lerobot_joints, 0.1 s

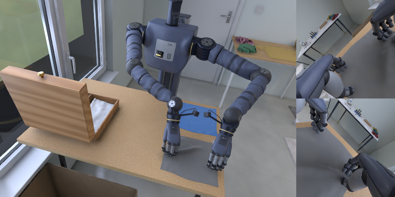R joints 74 -22 -93 44 44 -57 59, 588 246 835, 3 1 -100, 93 36 3, 12, tips 15 35 123, 21 62 125, 4 62 125, -12 58 121, -27 60 109. L joints 67 74 -84 95 64 -40 29, 567 423 847, 3 0 -100, -100 6 -3, 54, tips 15 -12 124, 21 -82 125, 4 -79 126, -12 -82 122, -28 -85 109. Torso joints 661. Base. Camera 1233 323 1569, -77 -27 -58, -39 91 9
{"right_j1.pos": 73.8, "right_j2.pos": -22.0, "right_j3.pos": -93.4, "right_j4.pos": 44.4, "right_j5.pos": 44.3, "right_j6.pos": -57.3, "right_j7.pos": 58.9, "right_grip.pos": 12, "right_thumb_x.pos": 15.3, "right_thumb_y.pos": 35.3, "right_thumb_z.pos": 123.1, "right_index_x.pos": 20.7, "right_index_y.pos": 61.6, "right_index_z.pos": 125.0, "right_middle_x.pos": 4.1, "right_middle_y.pos": 62.5, "right_middle_z.pos": 125.2, "right_ring_x.pos": -12.5, "right_ring_y.pos": 58.1, "right_ring_z.pos": 121.3, "right_little_x.pos": -27.2, "right_little_y.pos": 59.9, "right_little_z.pos": 109.3, "left_j1.pos": 67.3, "left_j2.pos": 73.9, "left_j3.pos": -83.7, "left_j4.pos": 95.1, "left_j5.pos": 63.9, "left_j6.pos": -39.6, "left_j7.pos": 29.0, "left_grip.pos": 56, "left_thumb_x.pos": 15.0, "left_thumb_y.pos": -12.2, "left_thumb_z.pos": 124.3, "left_index_x.pos": 20.6, "left_index_y.pos": -82.5, "left_index_z.pos": 125.3, "left_middle_x.pos": 4.0, "left_middle_y.pos": -79.5, "left_middle_z.pos": 125.5, "left_ring_x.pos": -12.4, "left_ring_y.pos": -81.6, "left_ring_z.pos": 122.1, "left_little_x.pos": -28.2, "left_little_y.pos": -85.1, "left_little_z.pos": 109.4, "t1.pos": 661.4, "forward.pos": 0.0, "left.pos": 0.0, "turn_left.pos": 0.0}

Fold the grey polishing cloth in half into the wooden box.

{"right_j1.pos": 73.9, "right_j2.pos": -21.6, "right_j3.pos": -92.8, "right_j4.pos": 44.8, "right_j5.pos": 44.9, "right_j6.pos": -57.5, "right_j7.pos": 58.5, "right_grip.pos": 20, "right_thumb_x.pos": 15.3, "right_thumb_y.pos": 29.3, "right_thumb_z.pos": 124.1, "right_index_x.pos": 20.7, "right_index_y.pos": 65.6, "right_index_z.pos": 125.0, "right_middle_x.pos": 4.1, "right_middle_y.pos": 65.5, "right_middle_z.pos": 125.2, "right_ring_x.pos": -12.5, "right_ring_y.pos": 61.1, "right_ring_z.pos": 122.3, "right_little_x.pos": -28.2, "right_little_y.pos": 62.9, "right_little_z.pos": 109.3, "left_j1.pos": 67.1, "left_j2.pos": 73.6, "left_j3.pos": -83.8, "left_j4.pos": 94.6, "left_j5.pos": 64.2, "left_j6.pos": -39.1, "left_j7.pos": 28.2, "left_grip.pos": 73, "left_thumb_x.pos": 15.0, "left_thumb_y.pos": -4.1, "left_thumb_z.pos": 124.1, "left_index_x.pos": 20.6, "left_index_y.pos": -89.5, "left_index_z.pos": 125.1, "left_middle_x.pos": 4.0, "left_middle_y.pos": -89.8, "left_middle_z.pos": 125.4, "left_ring_x.pos": -12.4, "left_ring_y.pos": -89.6, "left_ring_z.pos": 122.1, "left_little_x.pos": -28.2, "left_little_y.pos": -91.1, "left_little_z.pos": 108.4, "t1.pos": 661.4, "forward.pos": 0.0, "left.pos": 0.0, "turn_left.pos": 0.0}
